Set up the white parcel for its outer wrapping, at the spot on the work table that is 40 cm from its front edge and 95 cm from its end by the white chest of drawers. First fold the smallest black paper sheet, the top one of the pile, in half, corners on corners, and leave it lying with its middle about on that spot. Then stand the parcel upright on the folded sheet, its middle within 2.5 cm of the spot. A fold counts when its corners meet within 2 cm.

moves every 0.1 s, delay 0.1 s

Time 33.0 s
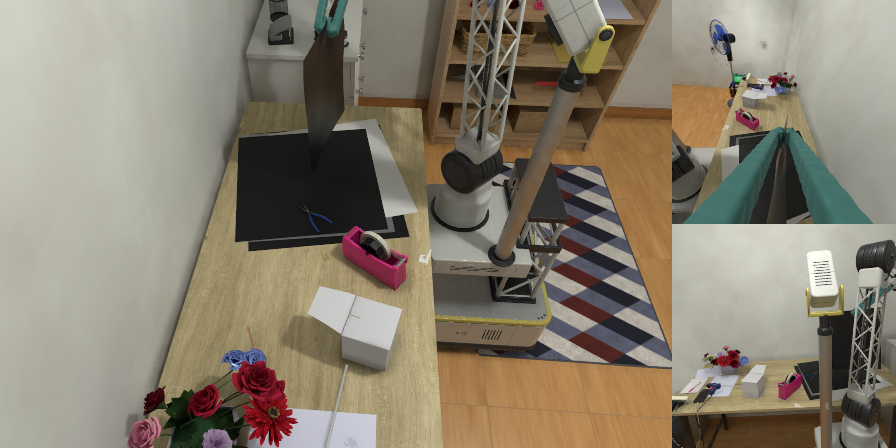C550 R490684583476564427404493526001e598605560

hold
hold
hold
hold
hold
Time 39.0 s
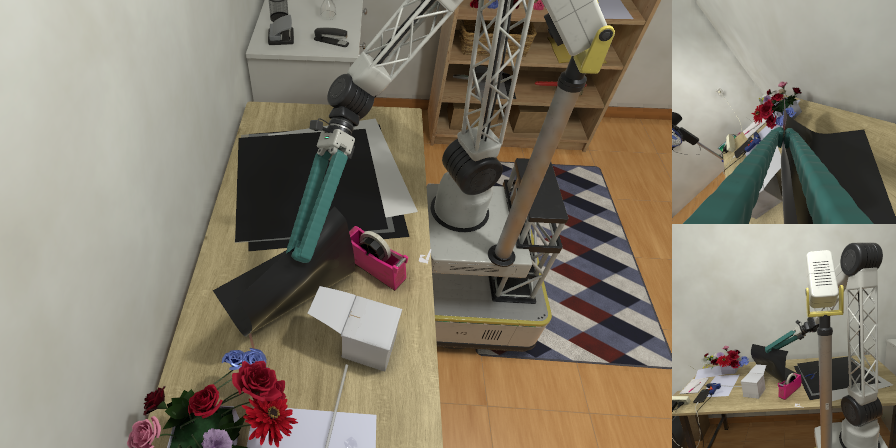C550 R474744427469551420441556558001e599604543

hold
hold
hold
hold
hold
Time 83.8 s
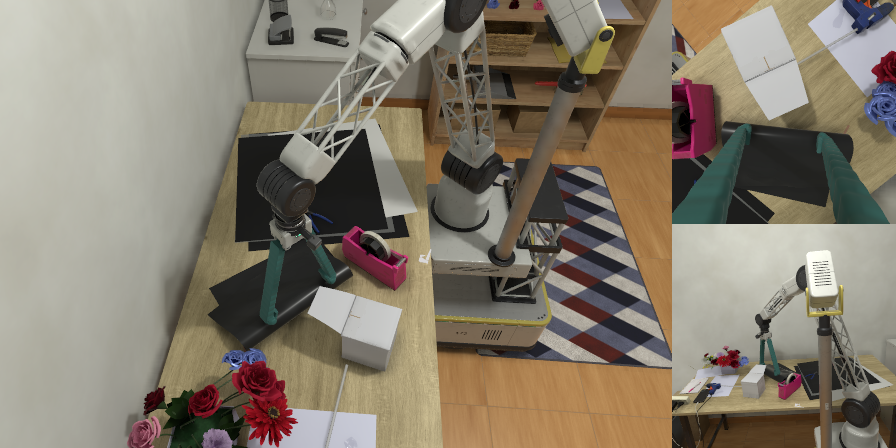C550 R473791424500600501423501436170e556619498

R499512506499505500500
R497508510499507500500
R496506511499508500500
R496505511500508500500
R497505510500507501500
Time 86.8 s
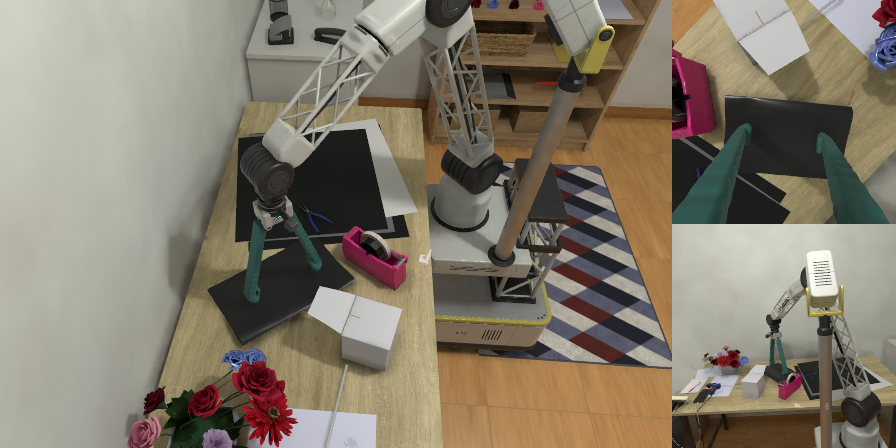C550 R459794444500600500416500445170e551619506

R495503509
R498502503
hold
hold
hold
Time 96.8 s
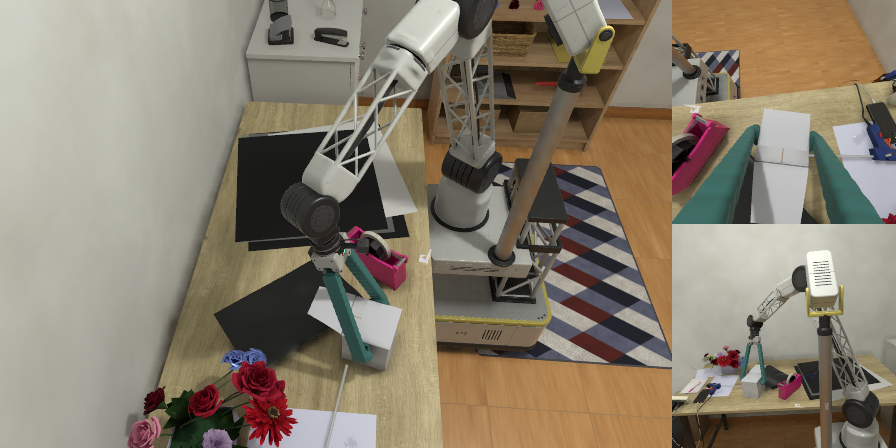C550 R519782398533594488467500406126e561619494

R493467504500496500500
R482474510500490500500
R472486515500485500500
R465495518501483499500
R465497518501482499500
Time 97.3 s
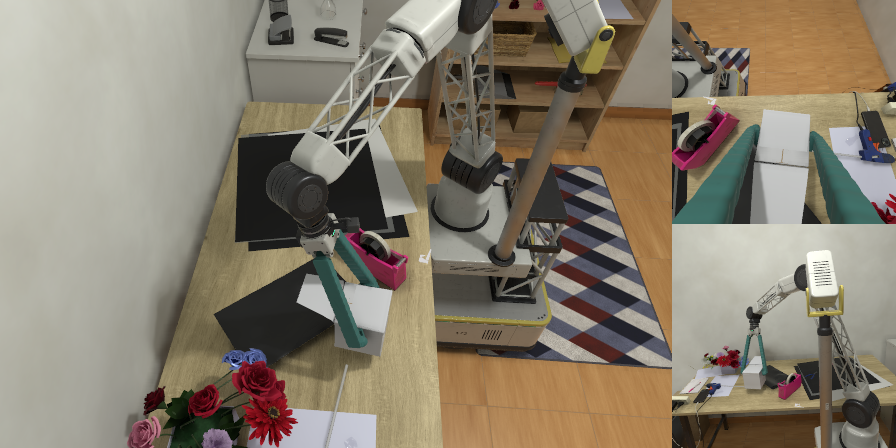C550 R510769403534594493482499402126e557620495

R465499518501482500500
R465500518501482501500
R465501518501482501500
R465502518500482501500
R465502518500482501500
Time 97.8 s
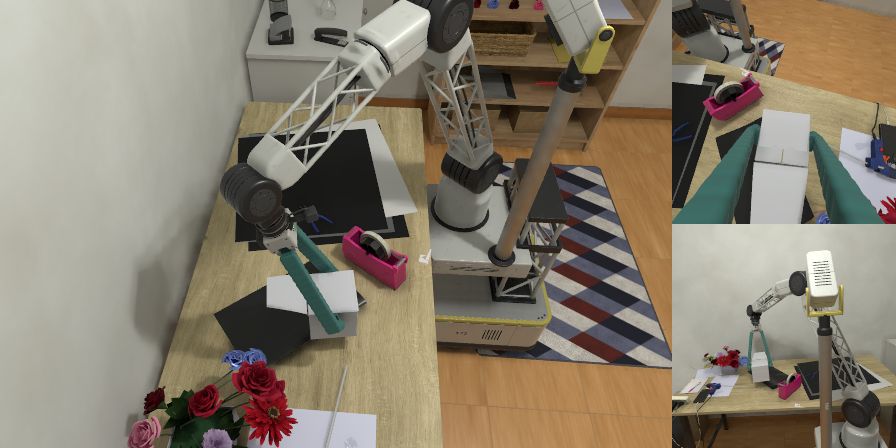C550 R493768412535594504512499401126e547625490

R466501519501482501500
R465502519501482501500
R466503518501482501500
R467506517501483501500
R469512515501484501500
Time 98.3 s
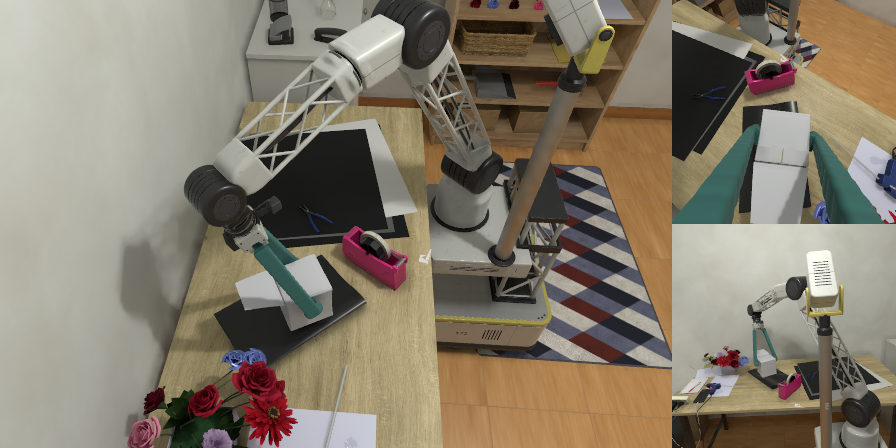C550 R474769421532594514543498410126e536632486

R479520512501489501500
R490526506501495502500
R498524502
R501519500
R501514500
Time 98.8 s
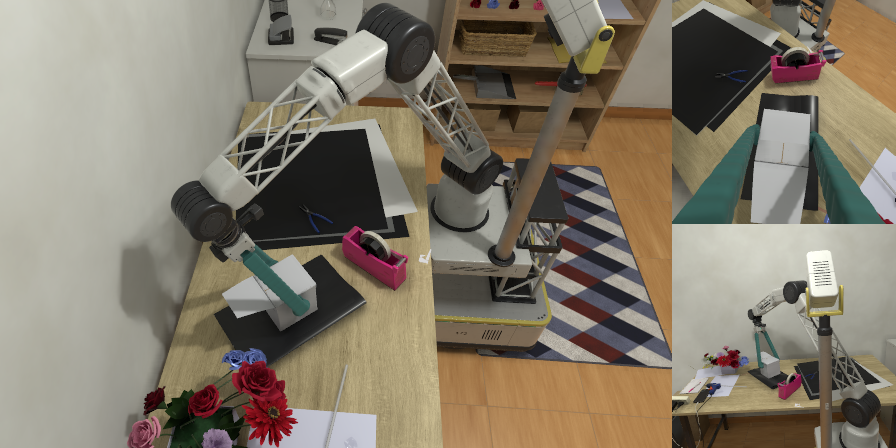C550 R464779426529594520557500418126e529637482

R501508500
R501503500
hold
hold
hold
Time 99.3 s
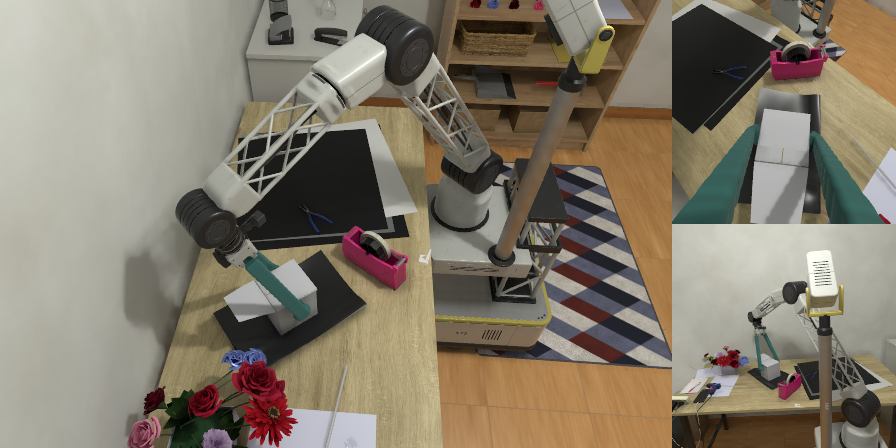C550 R464783426528594520557500418126e529637481

hold
hold
hold
R501501501500500500524
hold
hold
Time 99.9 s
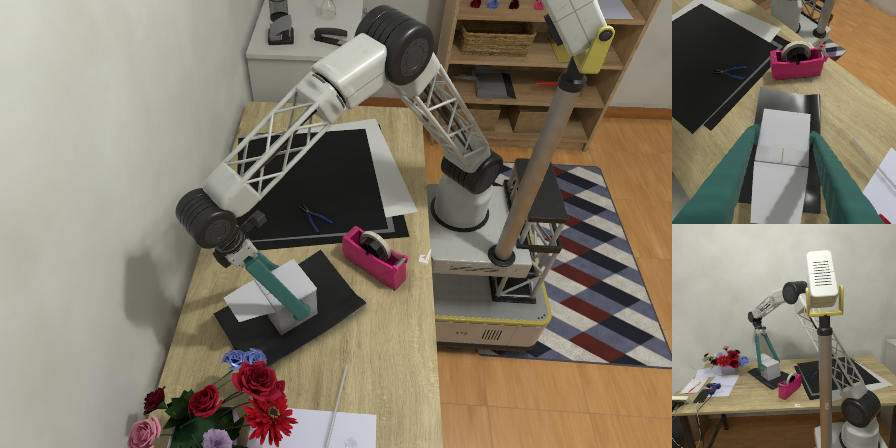C550 R464783426528594520557500418126e529637481

hold
R501500500
hold
hold
hold
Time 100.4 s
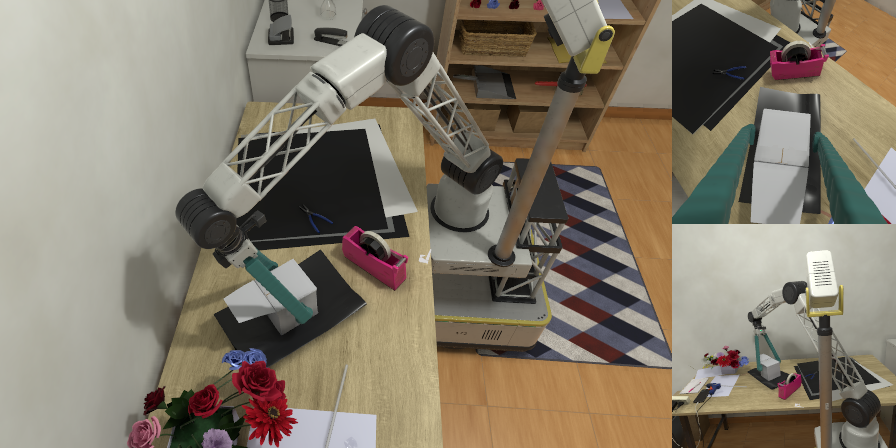C550 R464783426528594520557500418150e529637481

hold
R499493499
R496484497500500500504
R493473495
R490465493500500500507
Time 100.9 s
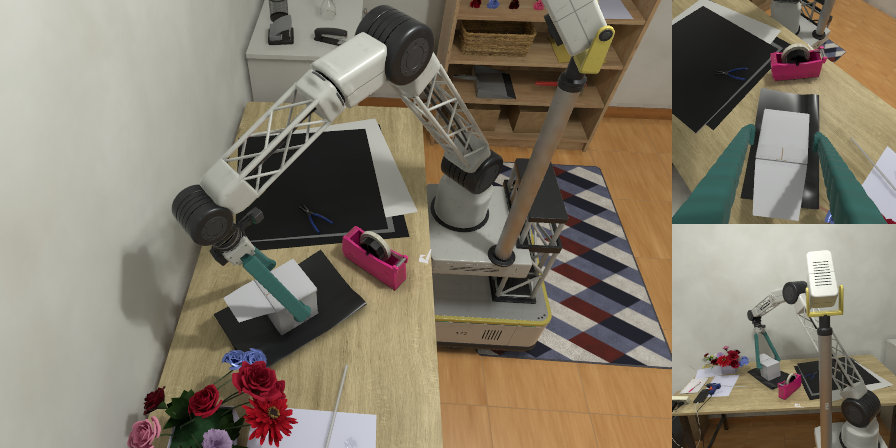C550 R462777425528594520557500418150e529637481

R489460492
R488459491500500500508
R488459491
R489460492
R491466493
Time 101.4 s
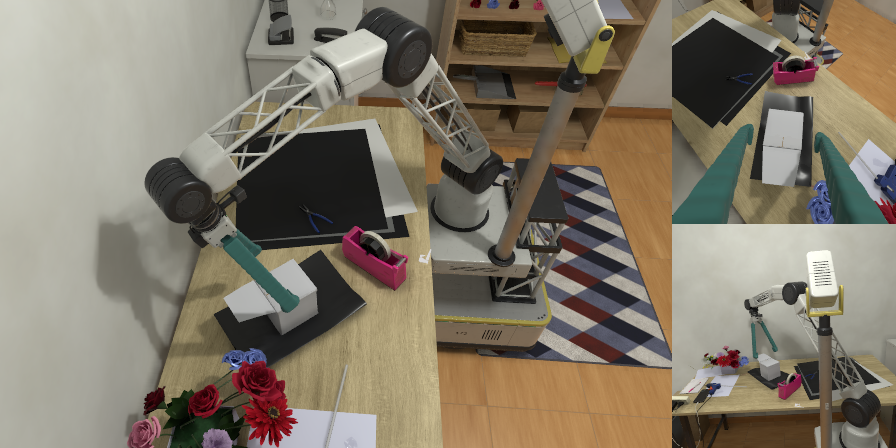C550 R456755420528594519557500418159e527638480

R493474495
R497486497
hold
R501500500
hold
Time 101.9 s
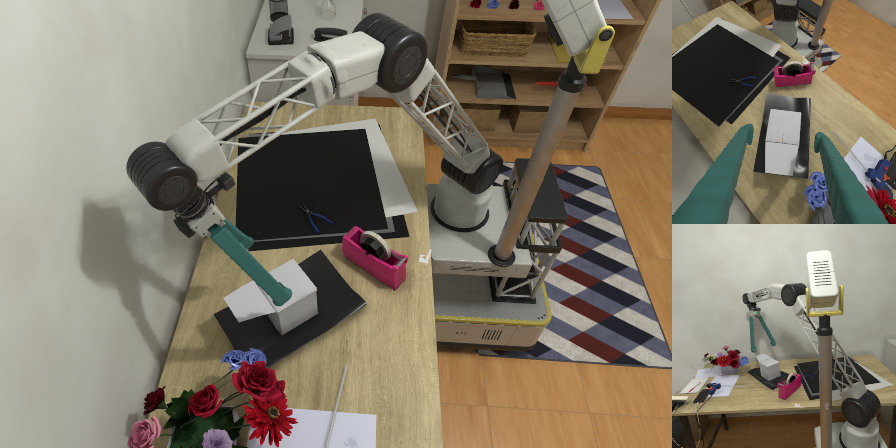C550 R454748419528594520557500418159e526640479

hold
R506502511498500502478
R511504522497500504460
R515502532495500507460
R515504534494500508460
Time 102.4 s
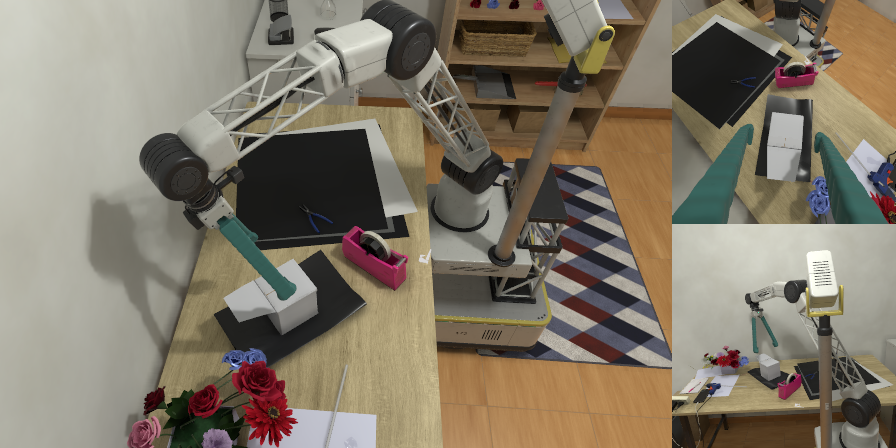C550 R457749426524596516557500418155e534632488

R518503537494500509460
R518504538494500509460
R519504539494499510460
R518506540494500510460
R519508541494500510460
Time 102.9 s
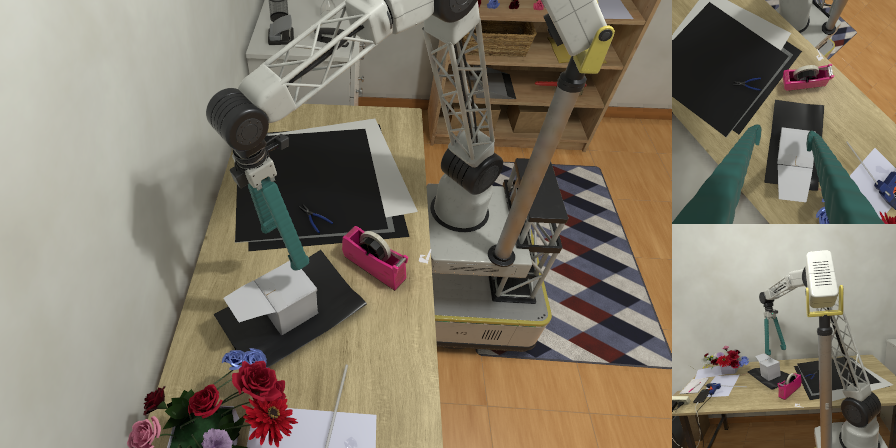C550 R466752446508600505557499418114e561614513

R517518536495500508460
R511534522498500505460
R504550508500500502460
R501556501501500501460
R502555501501500501460
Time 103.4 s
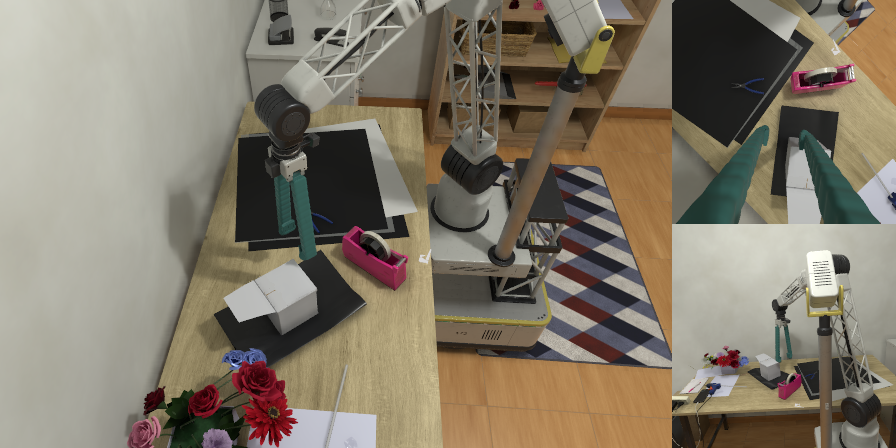C550 R470769456501600500557499418075e571610522

R501556500500500500460
R501552500500500500460
R501543500500500501460
R501532500499500501460
R501523501499500501465
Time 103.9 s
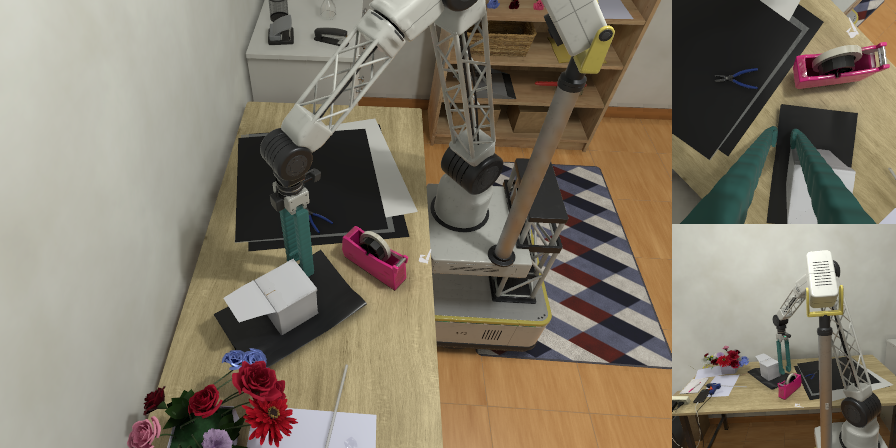C550 R471795456501600501557500418030e560614514

R501515501
R502509500
R500506500
R501503500
hold
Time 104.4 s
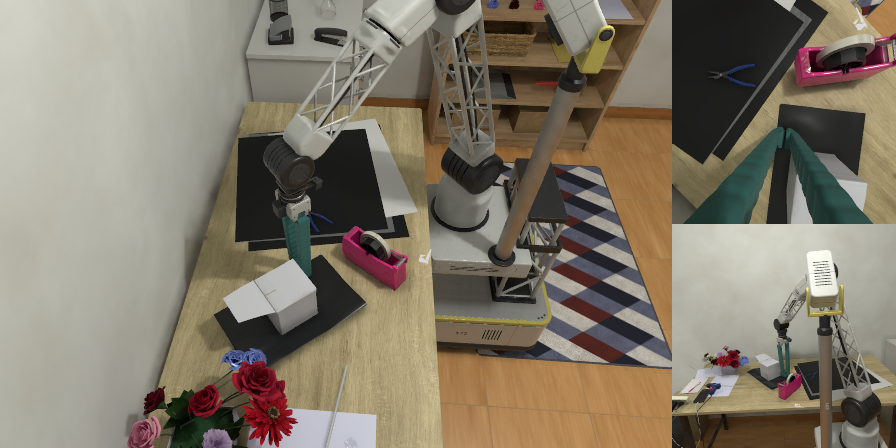C550 R471800456500600500557500418000e557615512

hold
hold
R501493500
R500481499
R500464499
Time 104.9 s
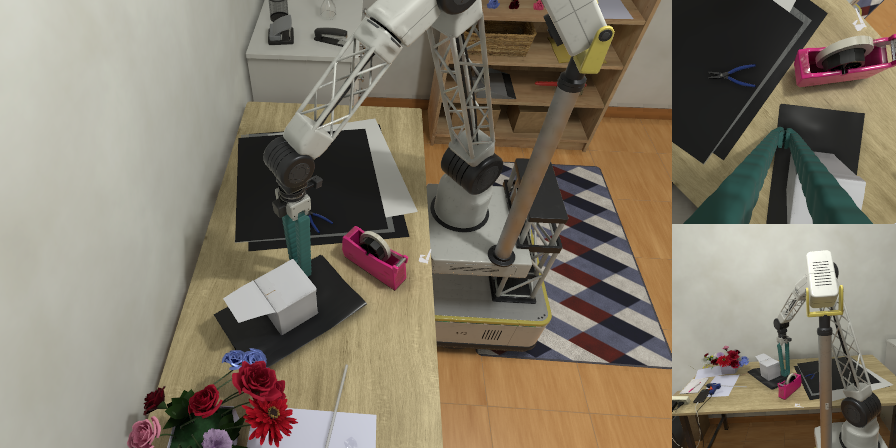C550 R470797456500600500557500418000e558615514

R501453499
R501449500
R501449500
R501449501
R501450500
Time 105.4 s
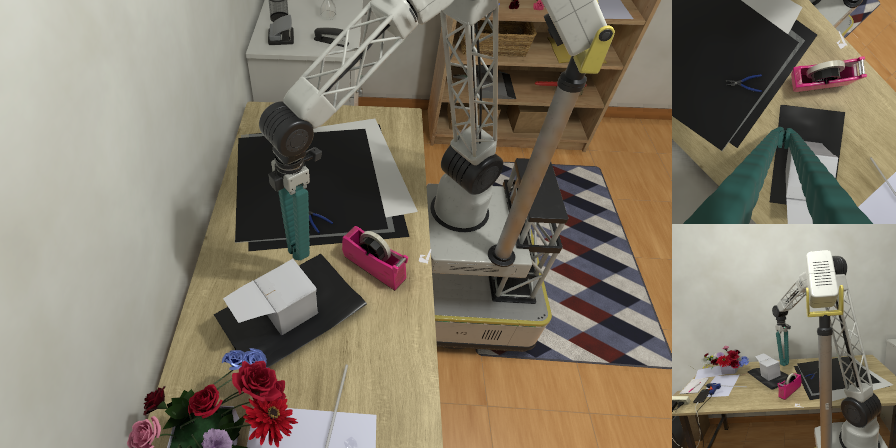C550 R470773456500600500557500418000e568611520

R501460500
R501472500
R501486501
hold
R501500500
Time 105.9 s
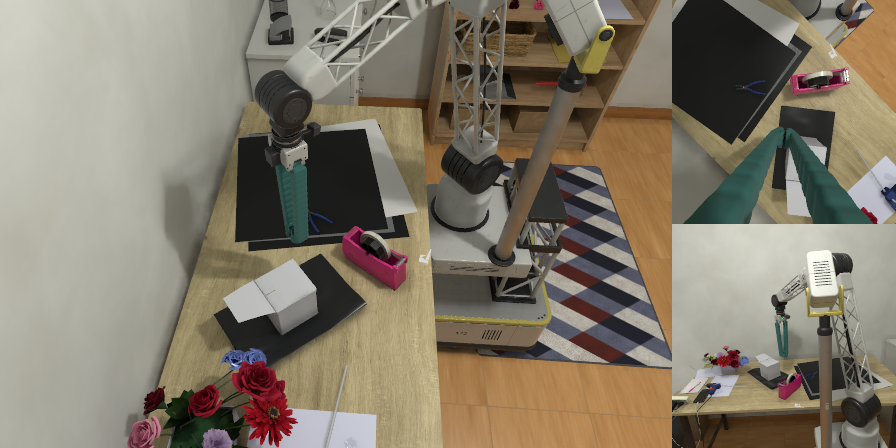C550 R470757456500600500557500418000e574609524

hold
hold
R504496503500500500519
R507490507500500500540
R511482512500500500540
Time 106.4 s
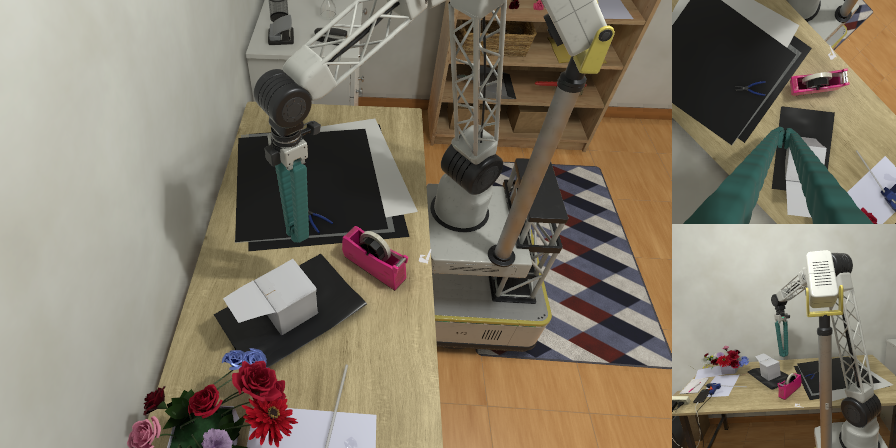C550 R472755457500600500557500418001e575609525

R514478514500500500540
R516475516500500500540
R515476516501500500540
R515476516501500500540
R515476515501500500540
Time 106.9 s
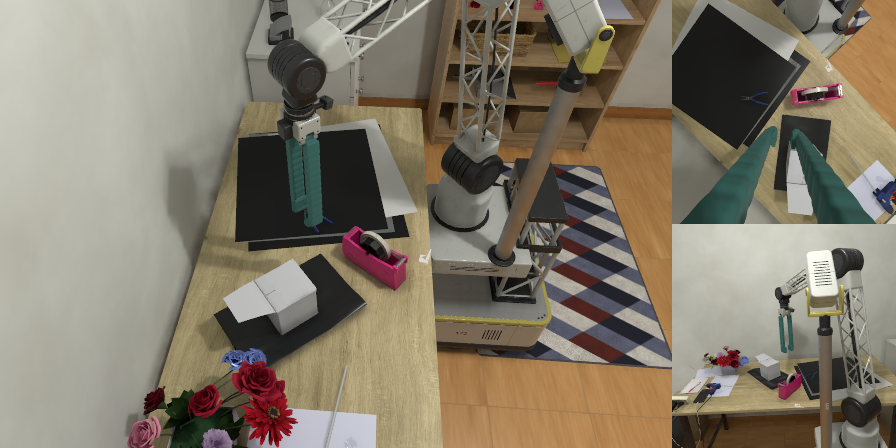C550 R478744464500600500557500418040e585606531

R513480513501500499540
R509487509501500499540
R505494505501500499540
R502498501500500499540
R500501500500500500540
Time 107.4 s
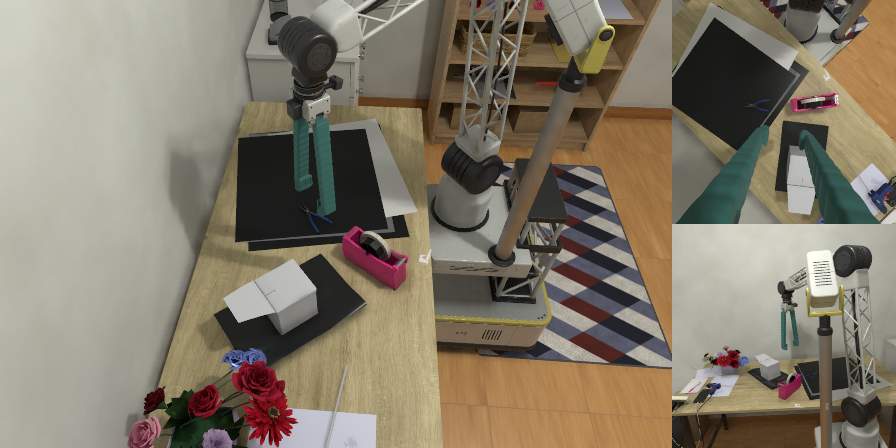C550 R483736469500600500558500418085e592605536

R501501500501500500540
R502500500501500500540
R500501500500500500540
R501500501500500500534
hold
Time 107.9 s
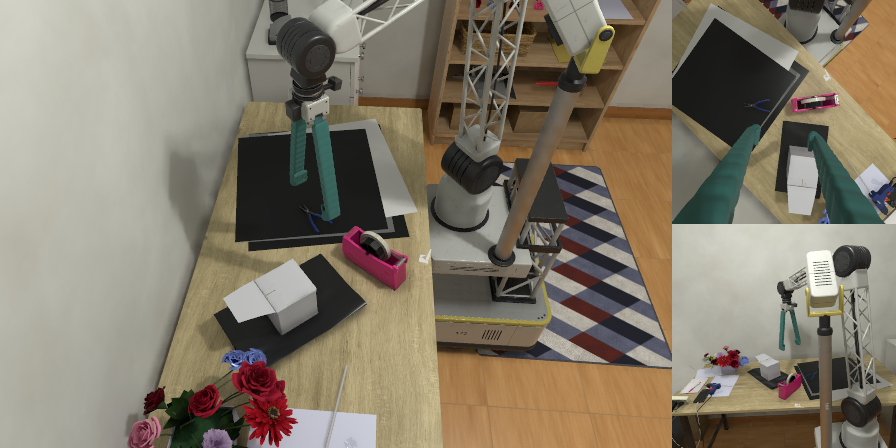C550 R483736469500600500557500418130e591605536

hold
R501500500
hold
hold
hold
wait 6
